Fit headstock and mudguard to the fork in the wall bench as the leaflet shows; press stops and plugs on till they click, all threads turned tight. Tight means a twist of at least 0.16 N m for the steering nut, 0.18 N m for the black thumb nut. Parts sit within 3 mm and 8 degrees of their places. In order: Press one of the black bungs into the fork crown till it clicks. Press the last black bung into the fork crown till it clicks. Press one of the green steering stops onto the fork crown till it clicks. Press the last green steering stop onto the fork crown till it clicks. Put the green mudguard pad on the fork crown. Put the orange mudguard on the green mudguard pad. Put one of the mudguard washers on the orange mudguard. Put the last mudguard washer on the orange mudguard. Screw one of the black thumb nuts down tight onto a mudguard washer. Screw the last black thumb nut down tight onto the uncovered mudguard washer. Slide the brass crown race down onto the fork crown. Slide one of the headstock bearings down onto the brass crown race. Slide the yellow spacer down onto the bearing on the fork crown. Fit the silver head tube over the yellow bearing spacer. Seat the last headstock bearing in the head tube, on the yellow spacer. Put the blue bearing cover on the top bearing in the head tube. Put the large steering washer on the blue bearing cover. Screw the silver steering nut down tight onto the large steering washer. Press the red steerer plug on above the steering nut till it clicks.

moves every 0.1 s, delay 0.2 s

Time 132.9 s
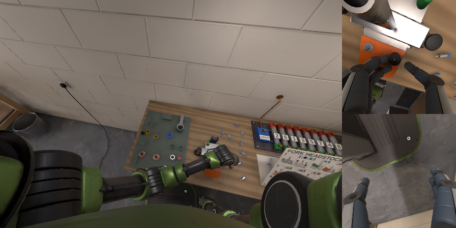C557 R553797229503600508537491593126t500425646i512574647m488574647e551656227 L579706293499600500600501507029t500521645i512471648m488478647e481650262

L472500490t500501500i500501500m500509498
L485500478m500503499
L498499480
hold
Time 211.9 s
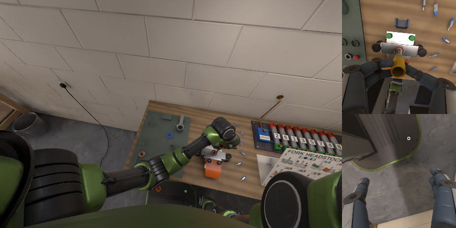C557 R553797228503600508537491593126t500425646i512574647m488574647e551655226 L572680309497600502598504480019t500518630i512482630m488483630e484647270

hold
hold
L498499499
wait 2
L497503499499500500500
L497506499498501500500
L497509500
L498511500
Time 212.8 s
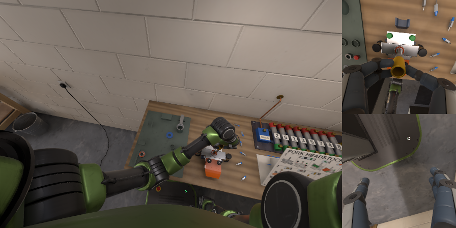C557 R553797228503600508537491593126t500425646i512574647m488574647e551655226 L572681309497600502598504480019t500518630i512482630m488483630e484647270

L498519500
L498528499
L498536499
L498540499
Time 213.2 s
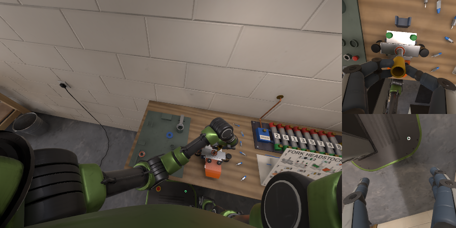C557 R553797228503600508537491593126t500425646i512574647m488574647e551655226 L572683309497600501598504479019t500518630i512482630m488483630e484647270

L498541499
L498540499
L499531500
L499520500
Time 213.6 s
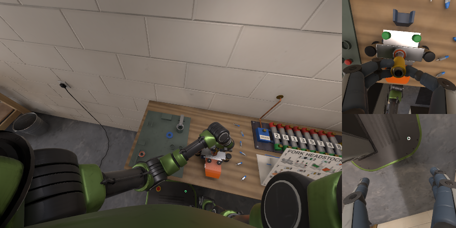C557 R553797229503600508537491593126t500425646i512574647m488574647e551655226 L571696309496600501598504479019t500519630i512483630m488484630e482648269

hold
hold
hold
hold
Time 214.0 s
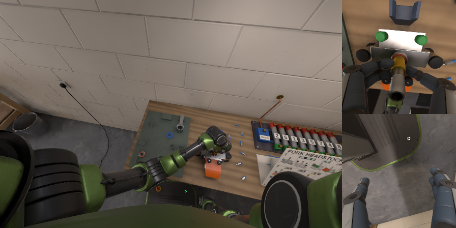C557 R553797228503600508537491593126t500425646i512574647m488574647e551655226 L571703309496600501598504479019t500519630i512483630m488484630e481648269

Lt500496498i500503498m500503498
L498498499t500499499i500501499m500501499
L498496499t500501500i500499500m500499500
L498492499t500502500i500498500m500498500
L499481499t500503500i500496500m500496500
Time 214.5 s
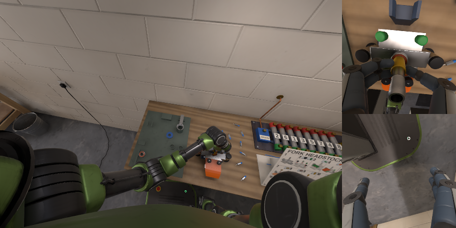C557 R553797228503600508537491593126t500425646i512574647m488574647e551655226 L571704309497600501598504479019t500519630i512483630m488483630e481648269

L498471501t500504500i500495500m500495500
L496464511500500499500t500512499i500488500m500488500
L491465524t500519509i500481510m500481510
L484474540t500517511i500482512m500481512
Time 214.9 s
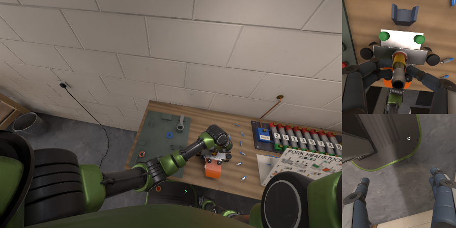C557 R553797228503600508537491593126t500425646i512574647m488574647e551655226 L571698309497600501598504479027t500523630i512478630m488479630e481648269

L477484552t500511510m500487510
L470494558500500499500
L464499559
L459502557
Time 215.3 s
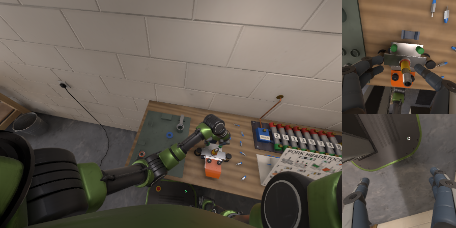C557 R553797228503600508537491593126t500425646i512574647m488574647e551655226 L567691321497600501598503479065t500542640i512459642m488460642e482647273

L454504554500500499500
L449506548
L445507544
L441508538
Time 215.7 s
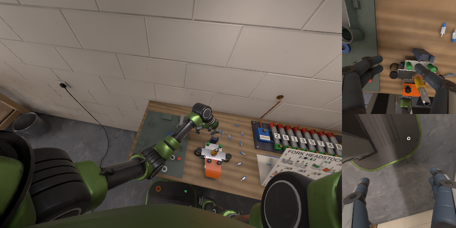C557 R553797228503600508537491593126t500425646i512574647m488574647e551655226 L555691338499600500598501479066t500542641i512459642m488459642e479646280

L439509534500500499500
L436512528
L437514523
L444518516
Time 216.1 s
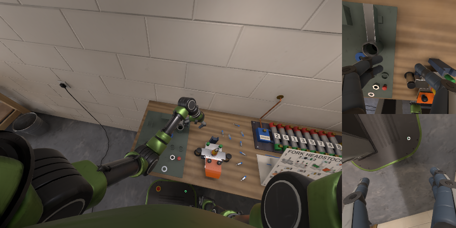C557 R553797228503600508537491593126t500425646i512574647m488574647e551655226 L540694349499600500598501479066t500542641i512459642m488459642e473647283

L455520511
L471519506
L484517502
L494512500
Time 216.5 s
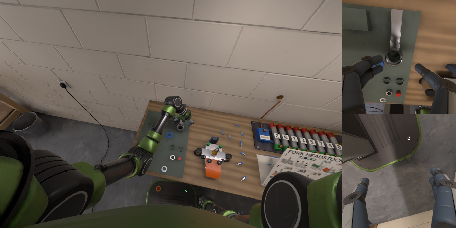C557 R554797228503600508537491593126t500425646i512574647m488574647e551655226 L521699356500600500598500479066t500542641i512459642m488459642e466649283

L498508499
hold
hold
hold
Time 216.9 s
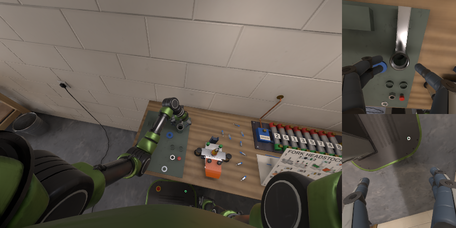C557 R553797228503600508537491593126t500425646i512574647m488574647e551655226 L518704356500600500598500479066t500542641i512459642m488459642e464649282

hold
hold
hold
L501499499
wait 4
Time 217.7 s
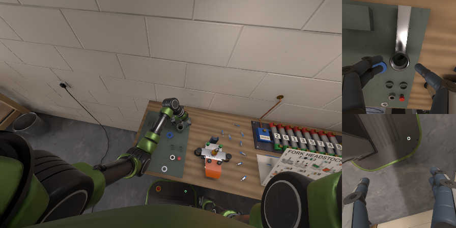C557 R553797228503600508537491593126t500425646i512574647m488574647e551655226 L519704356500600500598500479066t500542641i512459642m488459642e464649282

L500509499
L501519498500499499500
L501528498
L501531498
L500524499
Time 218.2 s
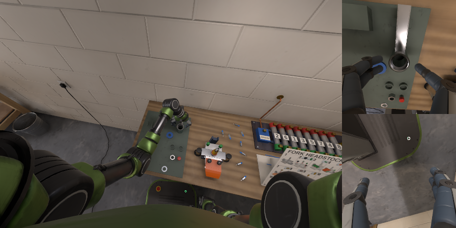C557 R553797228503600508537491593126t500425646i512574647m488574647e551655226 L519706356500600500598500480066t500542641i512459642m488459642e464649282

L500516500
hold
hold
hold
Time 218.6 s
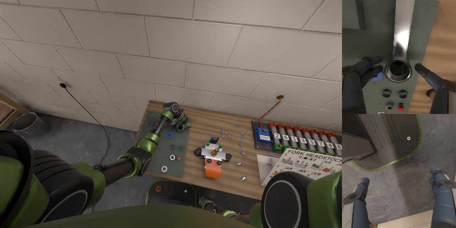C557 R553797228503600508537491593126t500425646i512574647m488574647e551655226 L519714356500600500598500480066t500542641i512459642m488459642e464649282

hold
Lt500496495i500505495m500504495
Lt500495493i500506493m500505493
Lt500495493m500505493
Lt500495493i500504493m500504493
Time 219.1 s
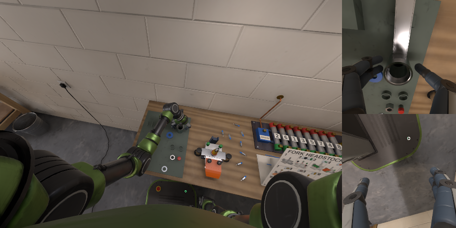C557 R553797228503600508537491593126t500425646i512574647m488574647e551655226 L519715356501600500598499480065t500541641i512460642m488460641e464649282

Lt500495494i500504494m500505494
Lt500495496i500504496m500505496
Lt500495498i500504498m500505498
Lt500496499i500504499m500499500
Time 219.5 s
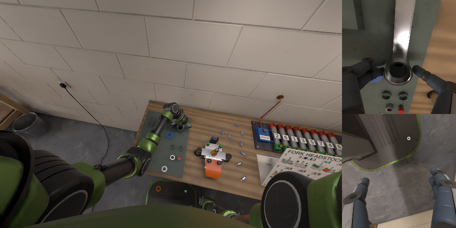C557 R553797228503600508537491593126t500425646i512574647m488574647e551655226 L519715356501600500598499480050t500534632i512467633m488467632e464649282

Lt500501500i500505500m500499500
Li500502500
Lt500489496i500507498m500508498
Lt500478489i500514494m500515495
Lt500472482i500520490m500521491
L499494499t500475485
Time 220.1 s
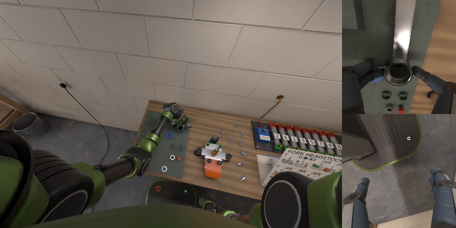C557 R553797228503600508537491593126t500425646i512574647m488574647e551655226 L519715356501600500598499480045t500532630i512472631m488468631e464649282

L500488497t500476486i500521490m500522491
L506478493501500500500t500477487i500522490
L515469486
L526461476m500522490
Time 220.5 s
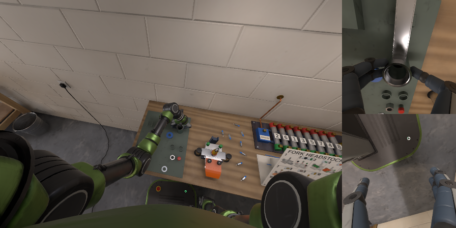C558 R553797228503600508537491593126t500425646i512574647m488574647e551655226 L519714356500600500598500480040t500527627i512472631m488469631e464649282

L535455468502500501500
L542454462
L545454459502500501500
L547457458
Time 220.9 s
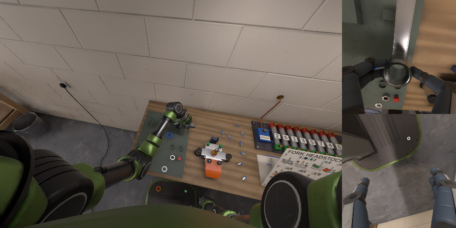C558 R553797228503600508537491593126t500425646i512574647m488574647e551655226 L525705350500600501598500480040t500527627i512472631m488469631e465650278

L547458457502500500500
L548460456
L548461455502500500500
L549463455t500477488i500522489
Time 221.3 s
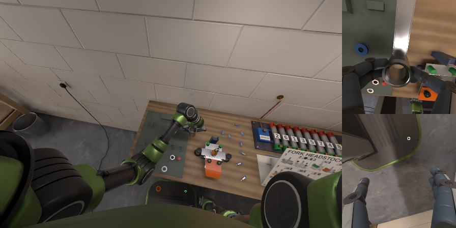C557 R553797228503600508537491593126t500425646i512574647m488574647e551655226 L539692338499600503598502480040t500527627i512472631m488469631e469651274

L550464455502500501500
L551466454
L550470454502500501500
L545479459
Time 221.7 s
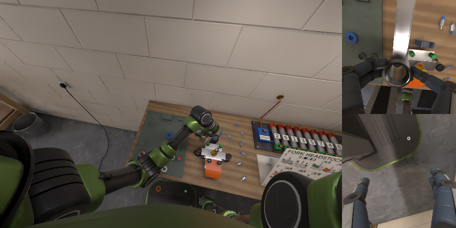C557 R553797228503600508537491593126t500425646i512574647m488574647e551655226 L554681325498600505598503480040t500527627i512472631m488469631e475650272

L536489466
L523499477
L511505487
L504507494
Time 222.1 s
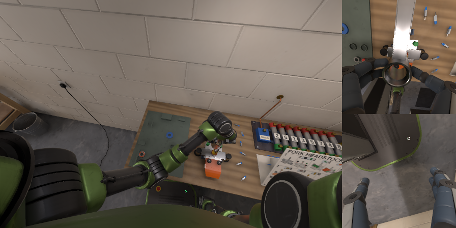C557 R553797228503600508537491593126t500425646i512574647m488574647e551655226 L567674314497600506598504480040t500527627i512472631m488469631e483647271

L500505498
L499502499t500478489i500522488
hold
hold
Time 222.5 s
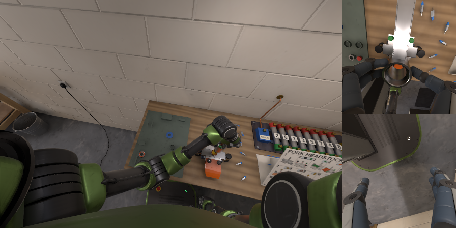C557 R553797228503600508537491593126t500425646i512574647m488574647e551655226 L572676310497600506598504480040t500527627i512472631m488469631e485647270

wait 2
L499498499501500500500
L499499499
L499502499503499501500
L499507499
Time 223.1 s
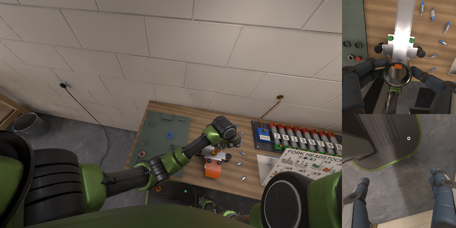C557 R553797228503600508537491593126t500425646i512574647m488574647e551655226 L572677310497600506598504480040t500527628i512472631m488469630e484647270

L499512499
L499521499501499500500
L499531499
L498539498502499500500
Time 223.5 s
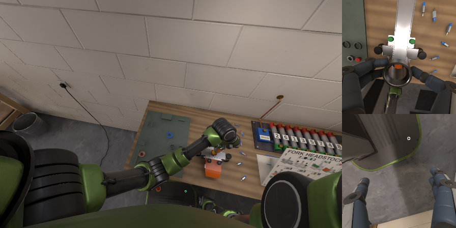C557 R553797228503600508537491593126t500425646i512574647m488574647e551655226 L572679310496600508598505481040t500527628i512472631m488469630e484647269

L498543497503500499500
L498539496504500499500
L498530496504500499500
L498521497
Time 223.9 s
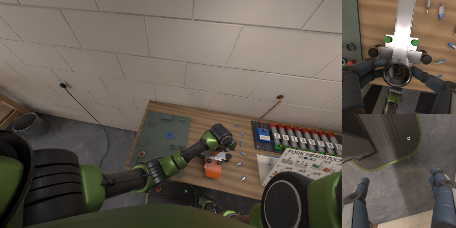C557 R553797228503600508537491593126t500425646i512574647m488574647e551655226 L572692310496599510598506482040t500528628i512472631m488469630e482648267

L498512498502500499500
L499506500
L499503501
L500501503500500500500
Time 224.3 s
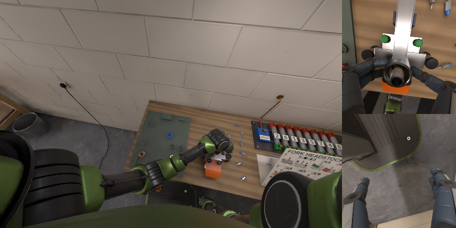C557 R553797228503600508537491593126t500425646i512574647m488574647e551655226 L572699310497599512598506482040t500528628i512472631m488469630e480649266

L500500504499500500500t500478490i500522487m500522489
L500501504498500501500
L500502502497500501500
L499503500497500501500
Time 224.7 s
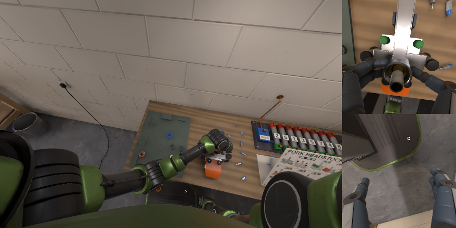C557 R553797228503600508537491593126t500425646i512574647m488574647e551655226 L572700310497599512598505482040t500528628i512472631m488469630e480649266

L498504498
L498503497
hold
hold
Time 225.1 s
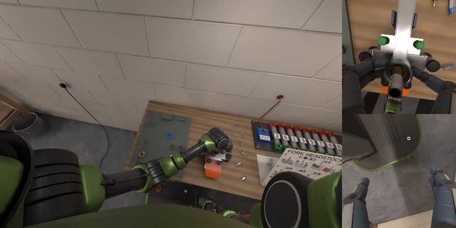C557 R553797228503600508537491593126t500425646i512574647m488574647e551655226 L572702311496600509598506482040t500528628i512473630m488470630e481649267

hold
hold
L499501499t500487496i500512495m500511496
L499500499500500500500t500501500i500501500m500501500
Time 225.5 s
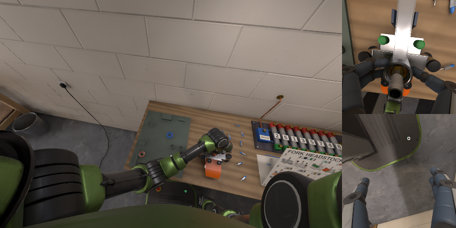C557 R553797228503600508537491593126t500425646i512574647m488574647e551655226 L572702310496600509598505482040t500528628i512473630m488470630e481649267

L499497499t500502500i500499500m500499500
L498494499t500503500i500497500m500498502
L499485499t500503502i500496499m500497504
L499475499t500507509i500490508m500492511
